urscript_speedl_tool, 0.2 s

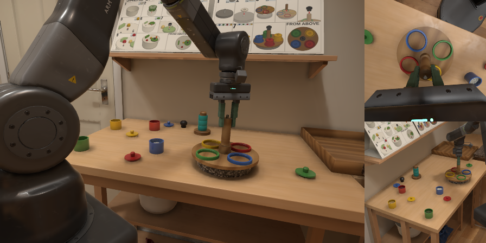R 143 165 637, 0 100 0, -99 0 -16, 26. Base. Camera 1168, 1 25 97, 100 -3 0

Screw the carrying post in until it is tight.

speedl(in_tool([0.000, 0.000, 0.000, 0.00, 0.00, 0.02]), a=5)
rq_move(153)
set_base([0.000, 0.000, 0.00])
